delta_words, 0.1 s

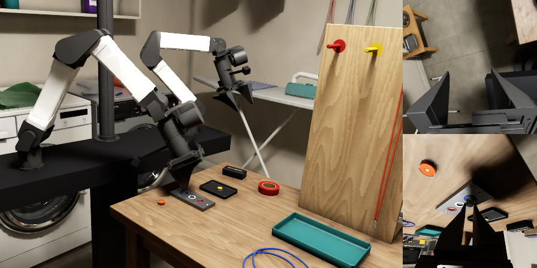R -23 460 953, 50 86 -4, 9 -1 100, 14. L 180 301 1350, 40 91 -9, -76 28 -59, 75. Camera 493, 2 30 95, 100 -6 0

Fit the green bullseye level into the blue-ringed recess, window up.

R left 1 down 4 tipleft 1 close 4 L right 0
